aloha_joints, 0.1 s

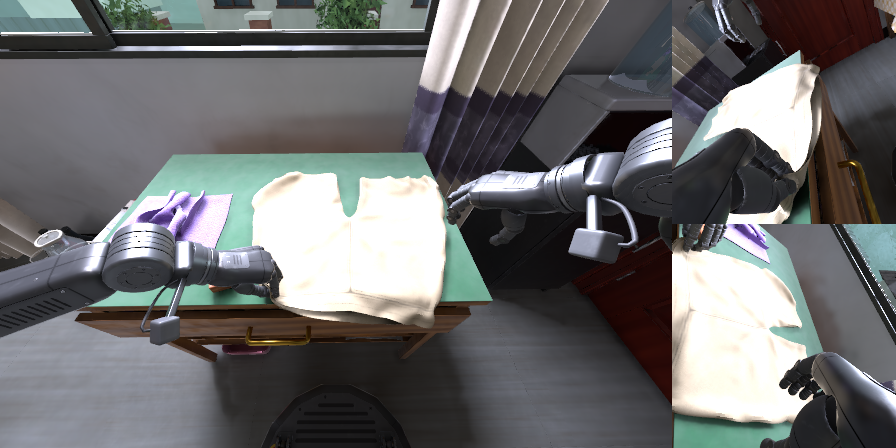R joints 61 64 -23 130 81 -88 3, 429 -252 317, 14 -14 -98, 69 73 0, 59, tips 15 9 124, 21 84 126, 4 84 125, -13 85 122, -27 86 109. L joints 74 70 -72 136 81 -49 -4, 362 137 192, 4 -9 -100, -37 92 -10, 0, tips 18 -47 124, 22 -57 127, 4 -50 127, -13 -47 122, -27 -49 109. Torso joints 170. Base. Head 0 39. Camera 168 -1 632, 65 0 -76, 0 -100 0
[1.284, 1.214, -1.252, 2.376, 1.422, -0.855, -0.075, 0.00, 0.018, -0.047, 0.124, 0.022, -0.057, 0.127, 0.004, -0.050, 0.127, -0.013, -0.047, 0.122, -0.027, -0.049, 0.109, 1.058, 1.114, -0.397, 2.270, 1.405, -1.542, 0.051, 0.62, 0.015, 0.009, 0.124, 0.021, 0.084, 0.126, 0.004, 0.084, 0.125, -0.013, 0.085, 0.122, -0.027, 0.086, 0.109, 0.170, 0.000, 0.000, 0.000, 0.000, 0.680]

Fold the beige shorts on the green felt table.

[1.286, 1.168, -1.255, 2.386, 1.370, -0.874, -0.009, 0.00, 0.022, -0.087, 0.097, 0.018, -0.026, 0.112, 0.005, -0.035, 0.117, -0.013, -0.048, 0.122, -0.027, -0.049, 0.109, 1.058, 1.113, -0.398, 2.270, 1.405, -1.542, 0.051, 0.62, 0.015, 0.009, 0.124, 0.021, 0.084, 0.126, 0.004, 0.084, 0.125, -0.012, 0.085, 0.122, -0.027, 0.086, 0.109, 0.170, 0.002, 0.011, 0.002, 0.001, 0.680]
